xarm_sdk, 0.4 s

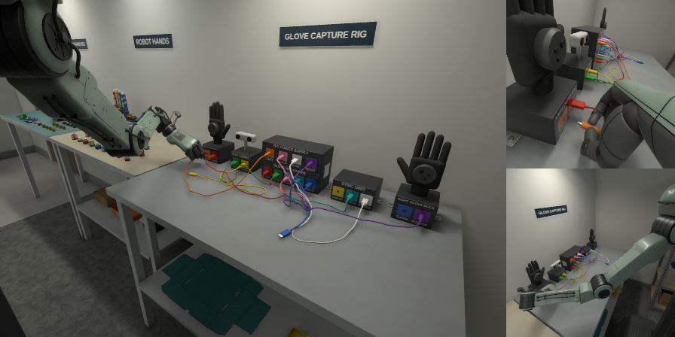R 686 289 32, 44 -7 -90, -7 -100 4, 0, tips 22 43 128, 25 66 131, 8 54 76, -13 52 68. Base. Camera -70 -559 467, 74 53 -40, 59 -81 1
arm.set_servo_cartesian([685.9, 288.8, 32.4, 177.6, -26.3, -3.1])
arm.set_gripper_position(0)
arm.move_thumb(22.0, 42.8, 128.2)
arm.move_index(24.7, 65.7, 131.0)
arm.move_middle(7.9, 53.7, 76.0)
arm.move_ring(-13.4, 52.1, 67.5)
base.move(0.0, 0.0, 0.0)

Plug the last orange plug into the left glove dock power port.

arm.set_servo_cartesian([688.9, 287.8, 30.5, 177.1, -24.8, -2.8])
arm.move_thumb(26.4, 54.8, 122.3)
arm.move_index(27.7, 54.7, 124.0)
arm.move_middle(7.9, 54.7, 74.1)
arm.move_ring(-13.4, 52.1, 66.5)
base.move(0.1, 0.0, 0.0)
